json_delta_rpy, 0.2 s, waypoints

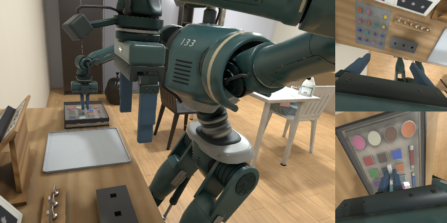R 360 -456 53, 0 1 -100, -100 -1 0, 9. L 333 316 309, 0 0 -100, 0 -100 0, 110. Base. Camera 428 661 455, -38 -86 -34, -92 37 9

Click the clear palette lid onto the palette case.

{"right": {"position": {"x": 0.0, "y": 0.0, "z": -10.0}, "rotation": {"roll": -0.1, "pitch": 0.1, "yaw": -0.4}, "grip": 0.01}, "left": {"position": {"x": -0.5, "y": 0.6, "z": 0.9}}, "base": {"forward": -0.4, "left": -0.2, "turn_left": 0.0}}
